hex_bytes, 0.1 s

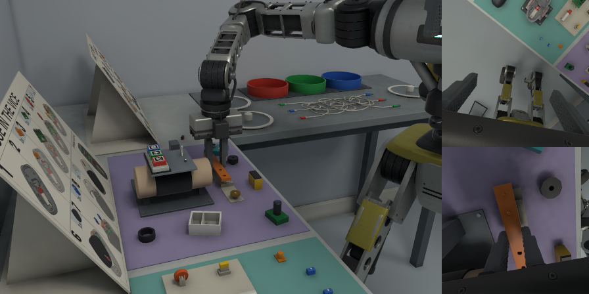R -14 417 850, 0 100 0, 95 0 32, 21. L 285 63 440, 0 100 0, -67 0 74, 110. Base. Camera 454, 0 41 91, 100 1 0

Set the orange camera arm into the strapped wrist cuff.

7F27CB724800800800FFF800800800800800800000800800800
